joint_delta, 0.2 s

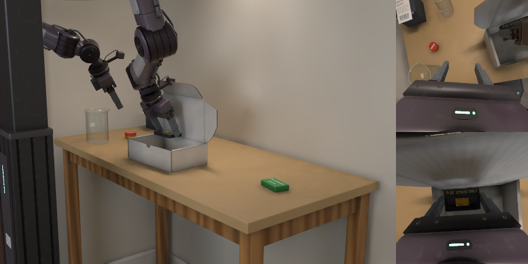R joints 16 7 -78 74 18 -60 55, 392 72 95, 46 5 -89, 11 -99 1, 85. L joints -46 35 -15 122 14 -45 8, 297 254 179, 49 6 -87, -25 -94 -21, 64. Torso joints 934. Base. Camera -511 -1349 450, 57 79 -21, 81 -59 0

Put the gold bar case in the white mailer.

R493473503417494563511494 L500500500500499500501500 B500500500
